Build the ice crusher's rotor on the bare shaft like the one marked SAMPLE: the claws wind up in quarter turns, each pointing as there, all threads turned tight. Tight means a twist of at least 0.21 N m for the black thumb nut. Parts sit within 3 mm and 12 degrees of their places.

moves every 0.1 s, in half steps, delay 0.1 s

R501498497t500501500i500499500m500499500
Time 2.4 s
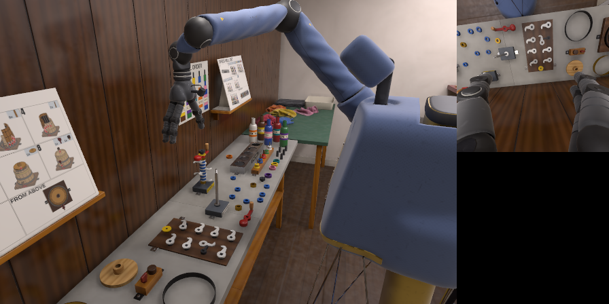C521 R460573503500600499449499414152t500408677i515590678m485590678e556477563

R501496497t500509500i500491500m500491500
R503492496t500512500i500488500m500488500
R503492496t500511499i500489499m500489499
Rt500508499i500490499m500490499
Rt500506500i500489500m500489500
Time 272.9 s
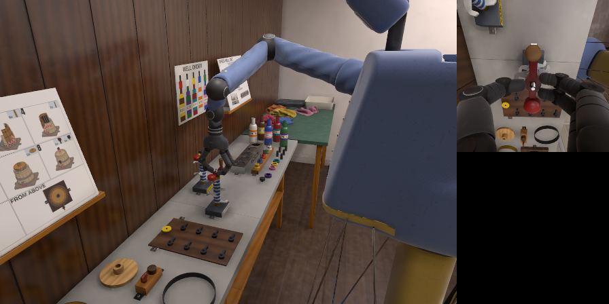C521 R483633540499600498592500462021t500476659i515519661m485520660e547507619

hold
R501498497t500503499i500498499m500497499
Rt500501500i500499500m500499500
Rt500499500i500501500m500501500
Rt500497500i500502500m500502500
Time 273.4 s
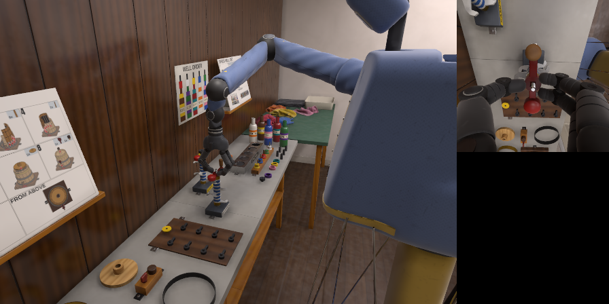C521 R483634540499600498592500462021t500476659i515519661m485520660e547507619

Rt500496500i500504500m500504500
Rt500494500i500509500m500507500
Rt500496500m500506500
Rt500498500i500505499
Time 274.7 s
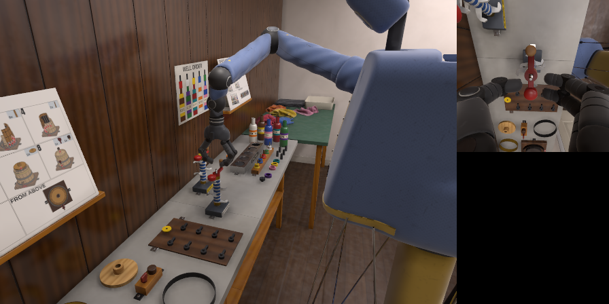C521 R485621540499600498592500462036t500470659i515528660m485528660e551499619

R581456508
R597464509504500498500e561456526
R596472510e560440516
R582478505e553454515
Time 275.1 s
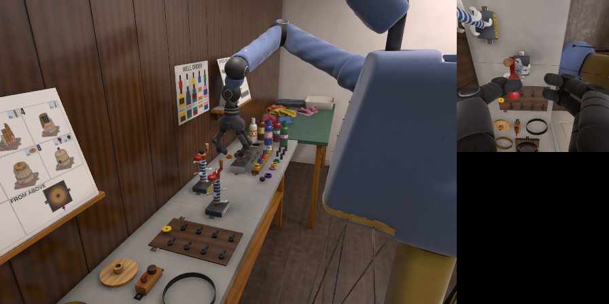C521 R502612543499600500592501461036t500470659i515528660m485528660e562491624

R562486504e542480518
R541492503
R520496500
hold
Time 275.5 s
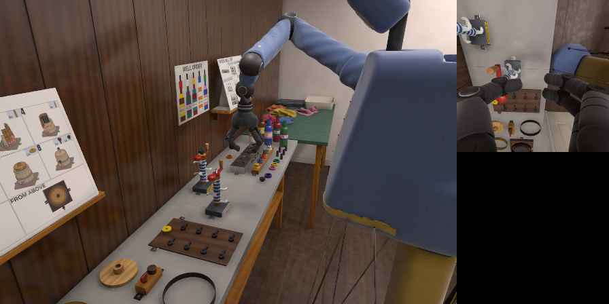C521 R514610544499600500592501462036t500470659i515528660m485528660e570484627

hold
hold
hold
Rt500493507i500507507m500507507
Rt500475517i500526517m500526517
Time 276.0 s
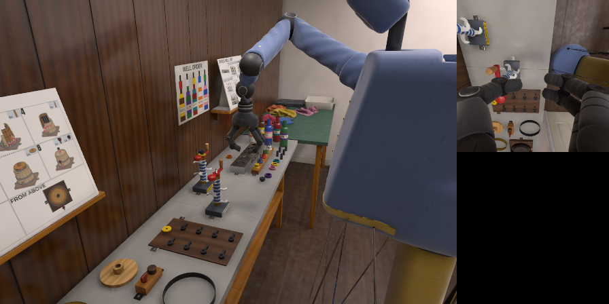C521 R514610544500600500592500462036t500470659i515528660m485528660e571484627

Rt500455519i500547519m500548518
Rt500454511i500551510m500551509
Rt500468502i500534501
Rt500481497i500516498m500516498
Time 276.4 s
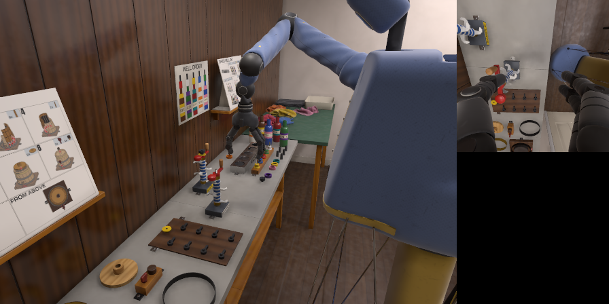C521 R514610544500600500592500462125t500427680i515575681m485574680e571484627

hold
Ri500502499
Rt500503500i500496500m500496500
Rt500512500i500488500m500488500
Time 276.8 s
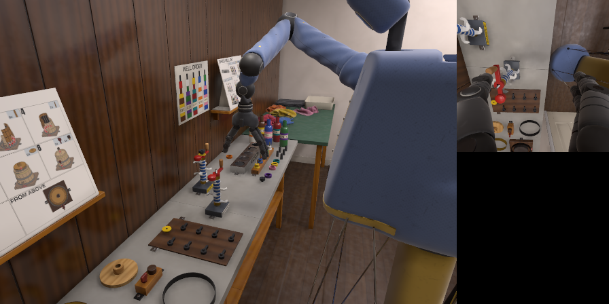C521 R514610544500600500592500462152t500408677i515591678m485590678e571484627

Ri500489500m500489500
Rt500509499i500490499m500490499
Rt500507499i500490499m500490499
Rt500506500i500489500m500489500
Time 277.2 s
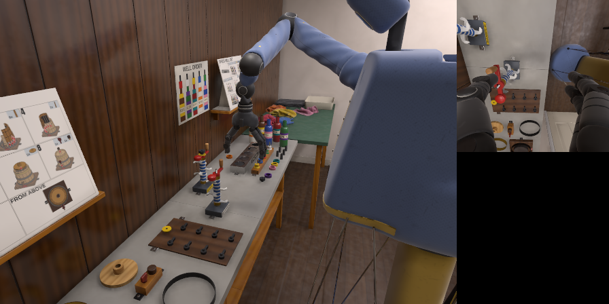C521 R514610544500600500592500462134t500421677i515577679m485577678e571484627

Rt500506500i500488500m500488500
Rt500507500i500488500m500488500
Rt500507500i500489500m500488500
Rt500508500i500488500m500488500
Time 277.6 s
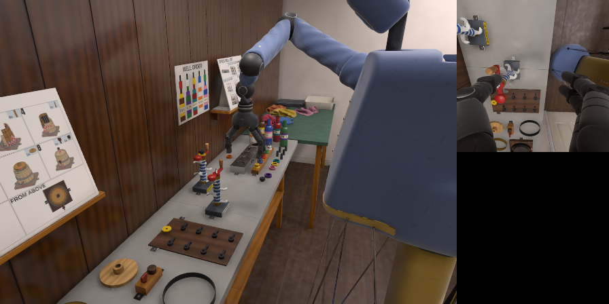C521 R514610544500600500592500462111t500429677i515563678m485563678e571484627

Rt500508500i500488500m500488500
Rt500509500i500488500m500488500
Rt500509500i500488500m500488500
Rt500510500i500488500m500488500
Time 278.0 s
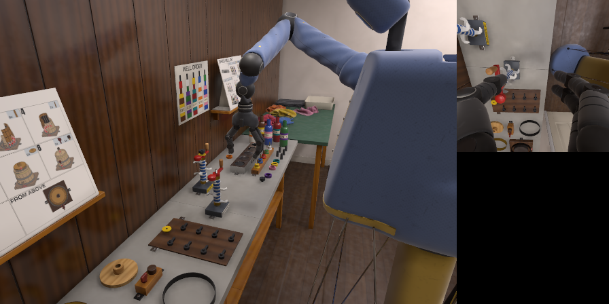C521 R514610544500600500592500462087t500439677i515549678m485548678e571484627

Rt500509500i500488500m500488500
Rt500511500i500489500m500489500
Rt500512500i500495500m500495500
Rt500512500i500496500m500496500
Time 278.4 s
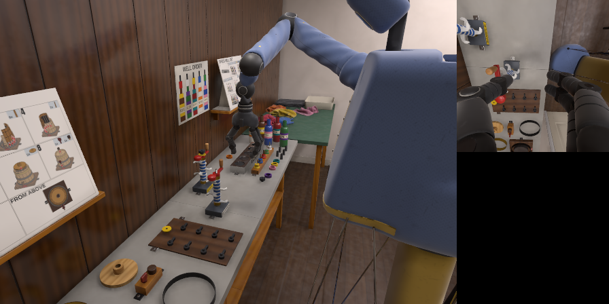C521 R514610544500600500592500462061t500451677i515535678m485534678e571484627

Rt500512500
Rt500502499i500496499m500496499
Rt500508497i500491498m500492498
Rt500503500i500499500m500499500
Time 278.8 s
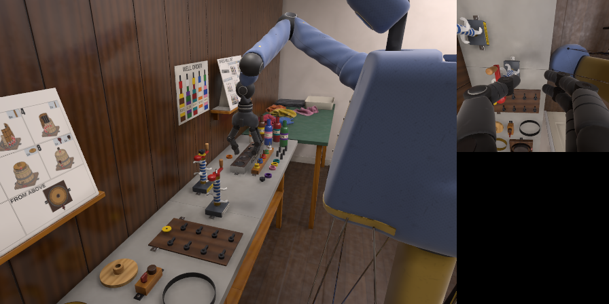C521 R514610544500600500592500462043t500464677i515530678m485530678e571484627

Rt500509498i500496499m500497499
Rt500500501i500504501m500504501
Rt500500501
hold
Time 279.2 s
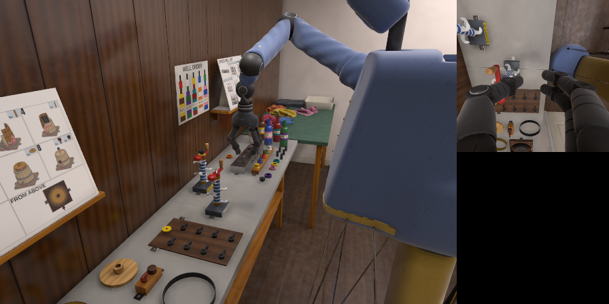C521 R514610544500600500592500462034t500470675i515526677m485526677e571484627

hold
hold
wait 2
R487504482
R471514463
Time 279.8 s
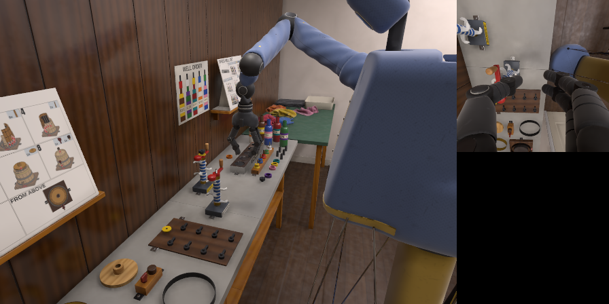C521 R514610544500600500592500461038t500469677i515530678m485530678e571484627

R449526440500502500500
R436534424e412524444
R426542413500504500500e401528432
R421544411500504500500e401536427
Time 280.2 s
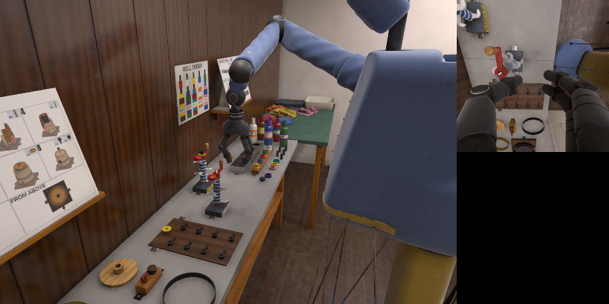C521 R503616531501600500592500460038t500469677i515530678m485530678e556488618

R415546414500506500500e406544427
R411550420e412546426
R407554429499506503500e421548427
R402556438499506503500
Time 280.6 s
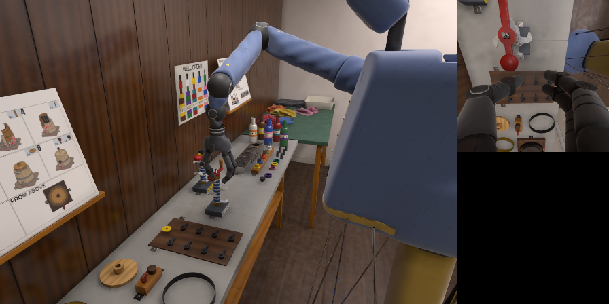C521 R485627514502600500590498457038t500469677i515530678m485530678e536495601

R397558451499508503500
R393560462501506502500
R391564472501506502500
R388564478499506503500
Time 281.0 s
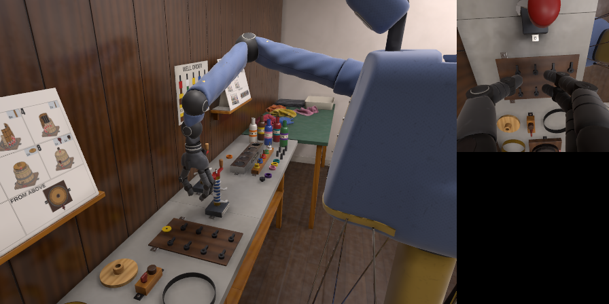C521 R463640504502600500588498453038t500469677i515530678m485530678e521506586

R389564486499506503500e454562435
R395566488e458556429
R410562487502504504500
R430556491
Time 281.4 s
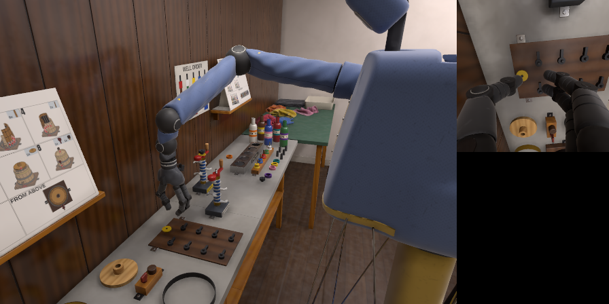C521 R440654501503600499587497450038t500469677i515530678m485530678e511518571

R459546497
R482538500499500503500
R496520502
R501506502
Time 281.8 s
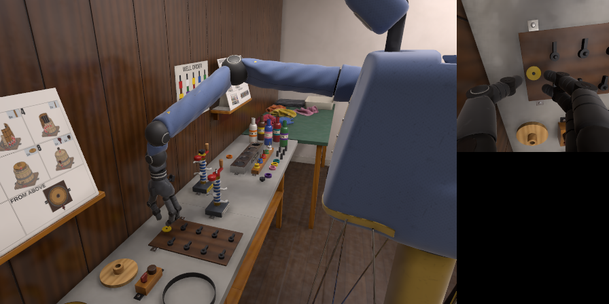C521 R432663500502600499586497449038t500469677i515530678m485530678e507528563

hold
hold
hold
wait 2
R503496501
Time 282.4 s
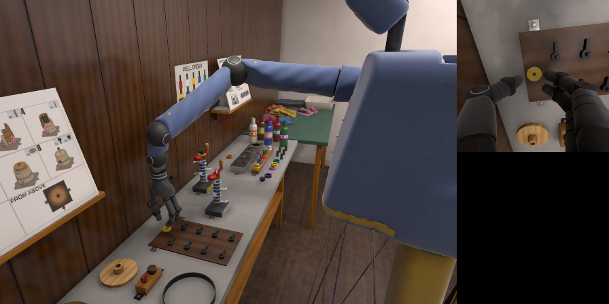C521 R432664500502600499586498449038t500469677i515530678m485530678e507528563

hold
hold
hold
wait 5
R501518497
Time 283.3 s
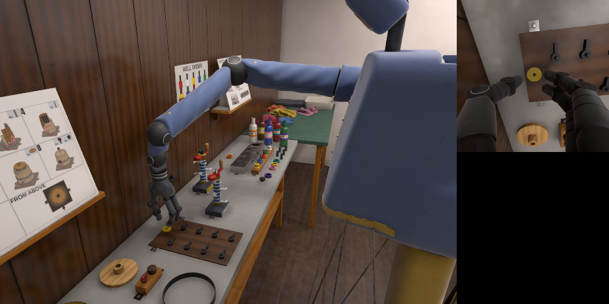C521 R432664501502600499586498449038t500469677i515530678m485530678e507528564

R503538496
R503542496
R501532497
R501524497
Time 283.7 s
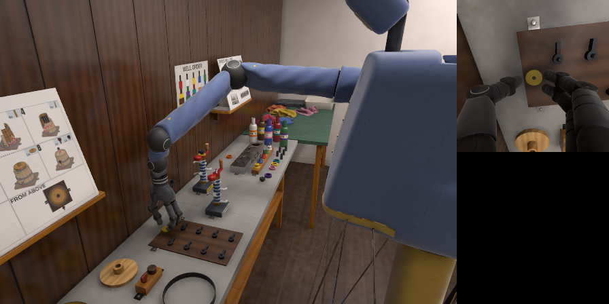C521 R433670500502600499586498449038t500469677i515530678m485530678e506533563

R503520496
R503512496
hold
Rt500504500i500496500m500497500
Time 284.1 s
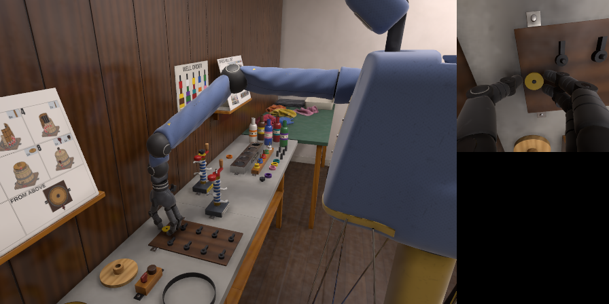C521 R433674500502600499586498449038t500469677i515529678m485529678e506536562

Rt500505500m500496500
Rt500505500i500496500
Rt500505500i500496500m500496500
Rt500505500i500496500m500496500
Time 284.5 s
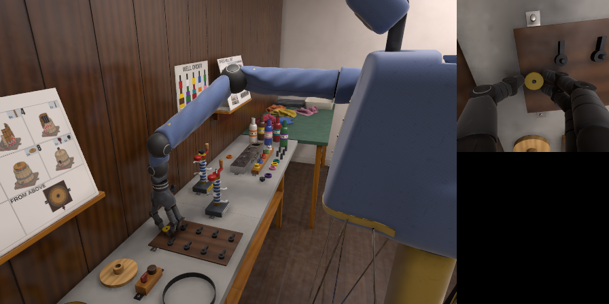C521 R433674500502600499586498449031t500473677i515527678m485527678e506536562

Rt500499500i500496501
Rt500499499i500496500m500501500
Rt500504499i500499500m500499500
Rt500509498i500497499m500498499
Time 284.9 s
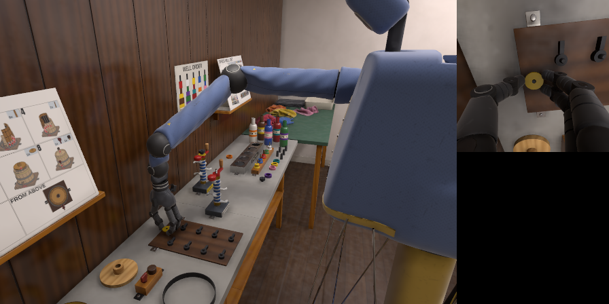C521 R433674500502600499586498449030t500473677i515525678m485525678e506536562

Rt500510497i500495498m500494498
hold
Rt500508498
Rt500507498m500495499
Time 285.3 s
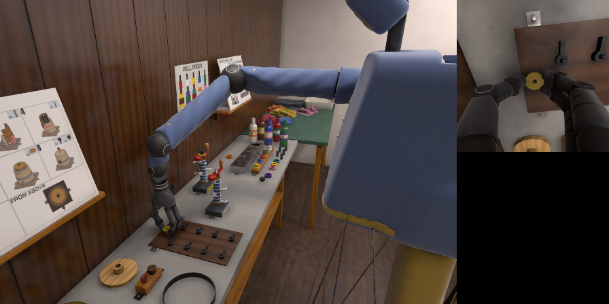C521 R433674500502600499586498449026t500476676i515525677m485525677e506536562

hold
hold
R500490500
R500480500
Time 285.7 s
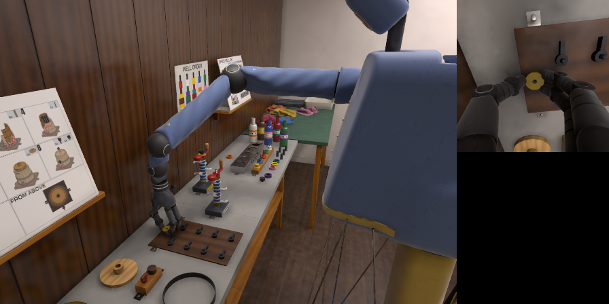C521 R433674500502600499586498449026t500476676i515525677m485525677e506536562

R502462499
R507446501e504462505
R519426511501498502500
R534410526501496502500
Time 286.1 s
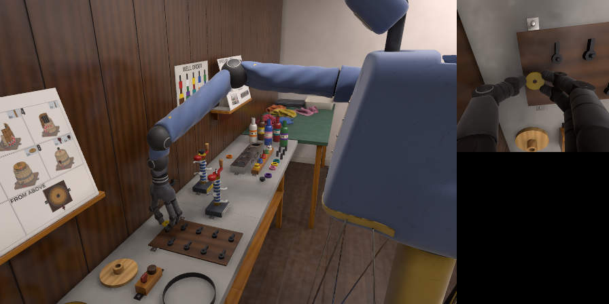C521 R433666501501600499586499449026t500476676i515525677m485525677e507531564

R552402540500494500500
R565400549499492498500
R571400553501490497500
R574404554501490497500e555422569
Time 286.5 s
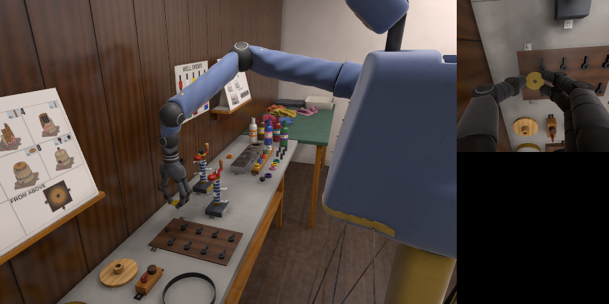C521 R444646509500600499589500454026t500476676i515525677m485525677e514515577

R577408555501490497500e562424570
R580412557499490498500e567432572
R581424559499490498500
R582436561502492499500
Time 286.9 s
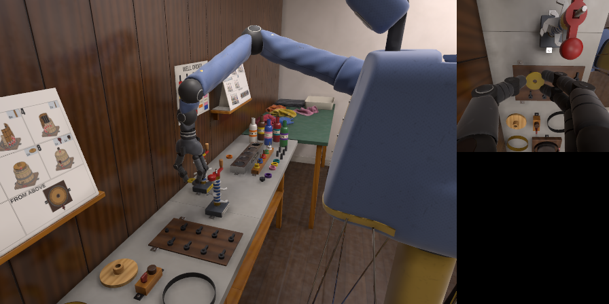C521 R460627521499600500592500460026t500476676i515525677m485525677e528499592

R581464559501494497500
R573488552501496497500
R556504540e541498545
R539506526501498497500e526498527
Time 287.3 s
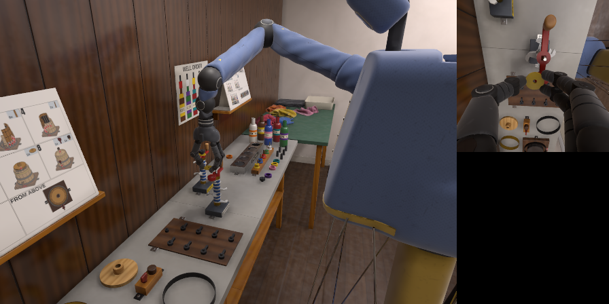C521 R476621533499600500593501464026t500476676i515525677m485525677e542492607

R521504512
hold
hold
hold
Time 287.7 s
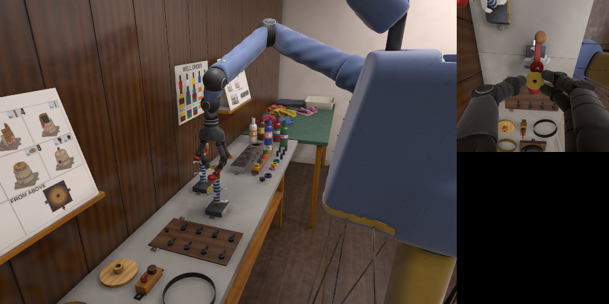C521 R479622536500600500593500465026t500476676i515525677m485525677e545491610

hold
hold
R500498496
hold
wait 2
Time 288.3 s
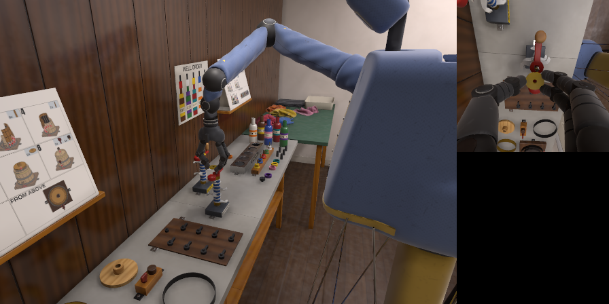C521 R479622536500600500593500465026t500476676i515525677m485525677e545492610

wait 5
R510502511503500496500
R517506521506500493500
R513510518
R505512506503500496500
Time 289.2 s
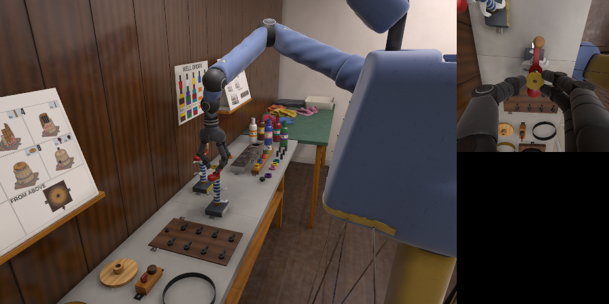C521 R481623539503600502594498465026t500476676i515525677m485525677e545492610

R502512499
R501508497
R501504497
R501502497
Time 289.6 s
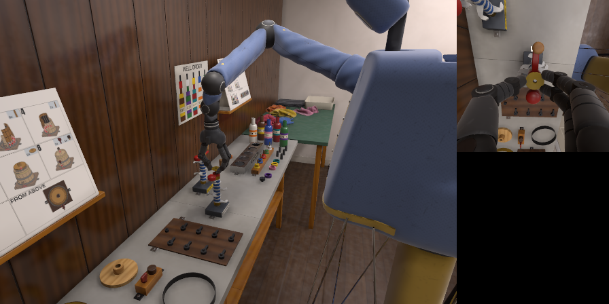C521 R482626540504600503593497465026t500476676i515525677m485525677e544493610

hold
hold
hold
hold
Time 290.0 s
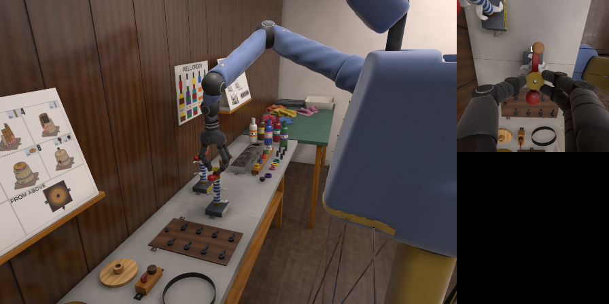C521 R482627540504600503593497465026t500477676i515525677m485525677e544494610

R501506497
R501514497
R500518496
R500516496i500494499
hold
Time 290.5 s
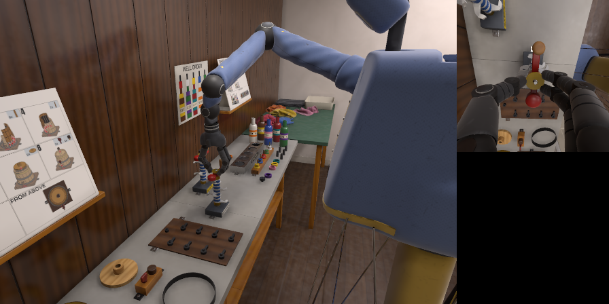C521 R482629540504600503593497465026t500477676i515525678m485525677e543495610

R501502497
hold
hold
Rt500505498i500495498m500496499
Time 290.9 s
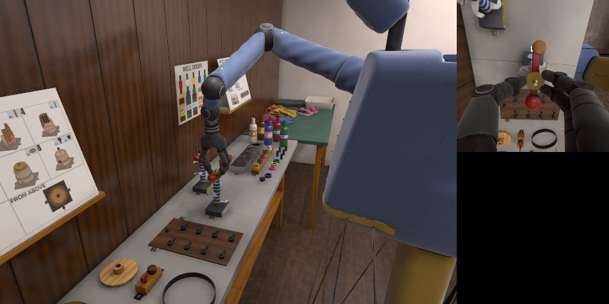C521 R482631540504600503593497465026t500477676i515525678m485525677e543496610

Rt500502500i500498500m500499500
Rt500499500i500501500m500501500
Rt500498500i500502500m500502500
Rt500497500i500503500m500503500
Rt500496500i500504500m500504500
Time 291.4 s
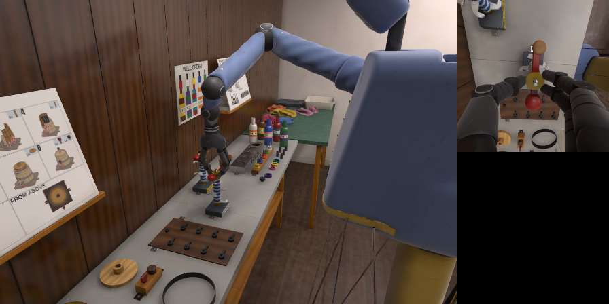C521 R482631540504600503593497465029t500475676i515527678m485527678e543496610

hold
Rt500496500i500501500m500501500
R502494499t500499500i500497500m500497500
R504482505t500504500i500498500m500498500
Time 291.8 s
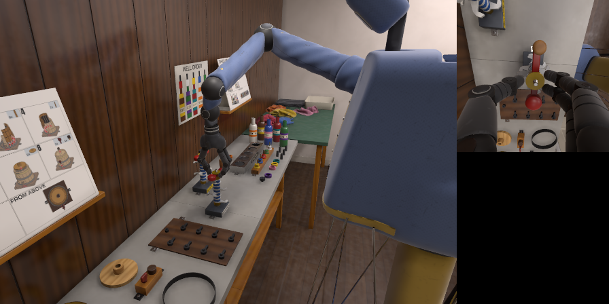C521 R482631540504600503593497465037t500471677i515530678m485530678e543496610

R508470516t500501500i500497500m500498500e522480514
R518470538t500503499m500498499e538480529
R527478558t500499500i500499500m500497500e551486542
R545498576t500499500e565500558
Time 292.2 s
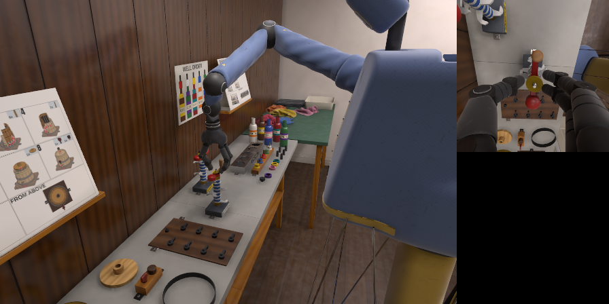C521 R484626544504600503593497465033t500473676i515527678m485529678e547493613

R560516585500500500500e574512567
R572530587m500500501e582522574
R580536590500500500500m500501500e589528575
R582542590498500501500e595532575
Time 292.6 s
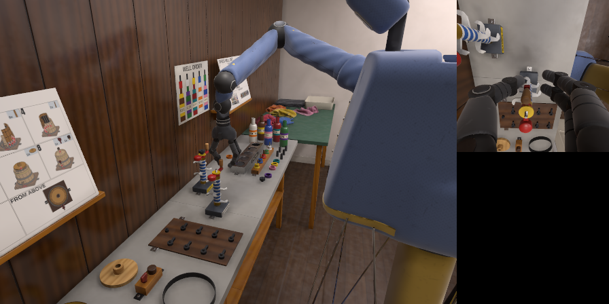C521 R495629562503600502593498465032t500472676i515527678m485527678e563494626

R584546589e600536572
R583548587499500503500e601540565
R585550586e607542562
R584550589499500503500e611542556
